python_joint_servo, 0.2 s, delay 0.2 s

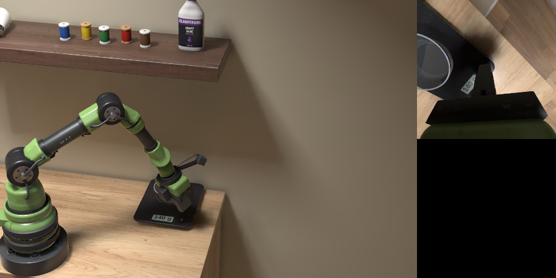R joints 60 55 94 -11 10 164, 203 -361 75, 16 -33 -93, -63 -76 16, 0. Camera -1221 -685 1136, 85 15 -50, 19 -98 2
arm.servo_j([1.049, 0.969, 1.644, -0.198, 0.183, 2.855])
arm.gripper.move(0.000)

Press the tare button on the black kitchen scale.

arm.servo_j([1.051, 1.109, 1.530, -0.162, 0.167, 2.823])
arm.gripper.move(0.001)
